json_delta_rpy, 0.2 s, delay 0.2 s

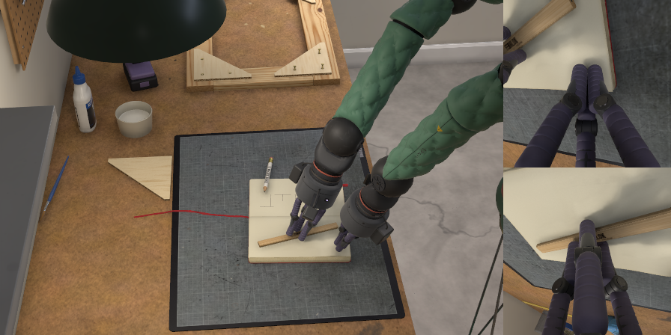R 641 30 32, 36 9 -93, -90 -23 -37, 17. L 556 74 30, 31 -22 -92, -94 -20 -27, 2. Camera 772 1248 1249, -3 -76 -65, -100 5 -2

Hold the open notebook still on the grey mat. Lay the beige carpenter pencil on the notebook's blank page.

{"right": {"position": {"x": 0.0, "y": -0.1, "z": 0.0}, "grip": 0.32}, "left": {"position": {"x": 0.0, "y": -0.1, "z": 0.0}, "grip": 0.00}}
